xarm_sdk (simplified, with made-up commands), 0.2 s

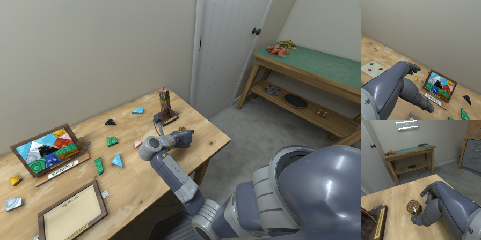R 473 -186 861, 66 -30 -69, -33 -94 8, 40, tips 15 9 125, 15 84 126, 7 44 74, -10 40 66, -21 39 60. L 361 422 1086, 66 -38 -64, -50 -87 0, 96, tips 15 12 123, 21 -106 124, 4 -106 125, -13 -107 122, -28 -104 102. Base. Head -21 48. Camera 106 -27 1395, 62 -24 -74, -36 -93 0
right.set_servo_cartesian([472.6, -185.5, 860.8, 173.1, -45.7, -14.5])
right.set_gripper_position(352)
right.move_thumb(14.9, 9.0, 124.7)
right.move_index(15.1, 84.0, 125.6)
right.move_middle(6.6, 43.5, 74.0)
right.move_ring(-9.8, 40.2, 65.6)
right.move_little(-21.4, 38.8, 59.5)
left.set_servo_cartesian([361.4, 421.9, 1085.7, 179.7, -49.9, -29.6])
left.set_gripper_position(850)
left.move_thumb(15.0, 12.0, 123.1)
left.move_index(21.1, -105.6, 124.2)
left.move_middle(4.0, -106.2, 125.3)
left.move_ring(-12.6, -106.9, 121.5)
left.move_little(-28.2, -104.4, 102.2)
base.move(0.0, 0.0, 0.0)
head.move(-21.2, 47.9)

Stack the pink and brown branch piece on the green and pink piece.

right.set_servo_cartesian([482.5, -189.1, 849.1, 173.2, -45.8, -14.5])
right.set_gripper_position(341)
right.move_thumb(14.8, 10.5, 124.7)
right.move_index(15.1, 82.4, 125.7)
right.move_middle(6.6, 43.5, 74.1)
right.move_ring(-9.9, 40.0, 65.3)
right.move_little(-21.2, 38.8, 59.6)
left.set_servo_cartesian([361.1, 422.0, 1085.7, 179.8, -49.9, -29.6])
base.move(-0.1, -0.1, 0.0)
